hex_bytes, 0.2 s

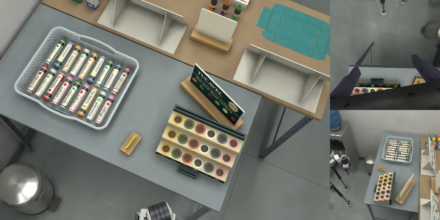R 64 1346 121, 0 100 0, -99 0 14, 110. Base. Camera 2494, 7 93 37, 100 -7 0

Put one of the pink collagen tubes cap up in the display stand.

80080080080080080000093D85982C
